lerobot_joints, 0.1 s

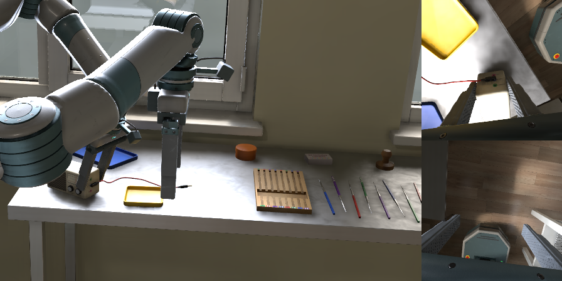R joints 98 4 -74 65 -89 108 -118, 677 31 285, 0 0 -100, 0 -100 0, 128. L joints -50 123 18 108 104 -70 3, 441 522 46, -30 16 -94, -49 -87 0, 60. Torso joints 653. Camera 746 -1119 786, 0 94 -35, 100 2 6
{"right_j1.pos": 98.4, "right_j2.pos": 4.0, "right_j3.pos": -74.0, "right_j4.pos": 64.8, "right_j5.pos": -89.4, "right_j6.pos": 108.5, "right_j7.pos": -118.0, "right_grip.pos": 100, "left_j1.pos": -49.6, "left_j2.pos": 123.2, "left_j3.pos": 17.9, "left_j4.pos": 107.7, "left_j5.pos": 103.9, "left_j6.pos": -70.0, "left_j7.pos": 2.8, "left_grip.pos": 47, "t1.pos": 652.9}

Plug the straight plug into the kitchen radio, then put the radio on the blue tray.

{"right_j1.pos": 98.4, "right_j2.pos": 4.0, "right_j3.pos": -74.0, "right_j4.pos": 64.9, "right_j5.pos": -89.4, "right_j6.pos": 108.5, "right_j7.pos": -117.9, "right_grip.pos": 100, "left_j1.pos": -46.0, "left_j2.pos": 122.8, "left_j3.pos": 17.6, "left_j4.pos": 108.3, "left_j5.pos": 105.2, "left_j6.pos": -72.7, "left_j7.pos": 2.0, "left_grip.pos": 39, "t1.pos": 653.0}
